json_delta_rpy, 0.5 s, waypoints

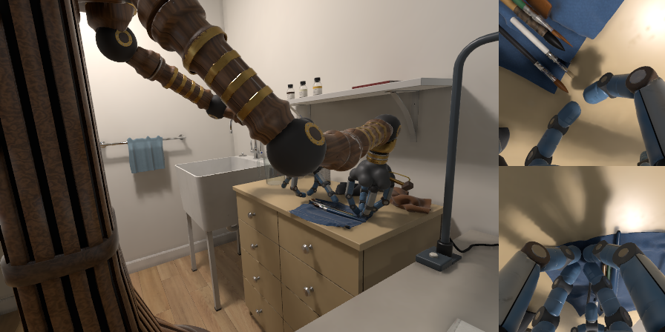R 712 -267 168, 1 24 -97, -70 69 17, 12, tips 0 -15 179, 16 0 179, 0 16 179, -15 0 179. L 691 -17 165, 0 0 -100, -100 -4 0, 12, tips 0 16 163, 146 0 157, 0 -16 163, -145 0 158. Base. Camera 0 -781 494, 48 86 -18, 86 -50 -7

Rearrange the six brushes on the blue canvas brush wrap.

{"right": {"position": {"x": -0.1, "y": 0.2, "z": -1.2}, "rotation": {"roll": 0.1, "pitch": 0.1, "yaw": 0.0}, "grip": 0.08, "thumb": {"thumb_x": 0.0, "thumb_y": -3.9, "thumb_z": 2.0}, "index": {"index_x": 0.2, "index_y": 0.0, "index_z": 0.3}, "middle": {"middle_x": 0.0, "middle_y": 0.1, "middle_z": 0.0}, "ring": {"ring_x": 0.1, "ring_y": 0.0, "ring_z": 0.0}}, "left": {"position": {"x": -8.2, "y": -24.4, "z": 3.2}, "rotation": {"roll": 0.2, "pitch": 0.1, "yaw": 7.8}, "thumb": {"thumb_x": 0.0, "thumb_y": 0.1, "thumb_z": 0.0}, "index": {"index_x": -0.3, "index_y": 0.0, "index_z": 0.4}, "middle": {"middle_x": 0.0, "middle_y": -0.1, "middle_z": 0.4}, "ring": {"ring_x": -0.3, "ring_y": 0.0, "ring_z": -0.3}}, "base": {"forward": 0.2, "left": -0.1, "turn_left": 0.0}}
